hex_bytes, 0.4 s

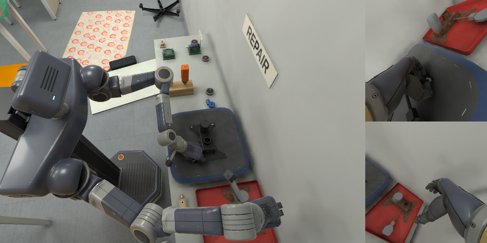R 214 678 62, 0 100 1, 97 0 24, 88, tips 15 -5 124, 20 98 126, 4 98 125, -13 99 122, -28 99 105. L 46 979 320, 12 99 0, -97 12 21, 12, tips 17 -27 106, 18 -65 107, 7 -43 74, -10 -41 66, -21 -39 60. Base. Camera 1039, -2 87 49, 100 2 0

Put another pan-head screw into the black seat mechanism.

8008008008008008001478008008008008008008008008008008008008008008007F47D66F2800800800DF57FE7F57FF800800800800800800800800800800800800800800800
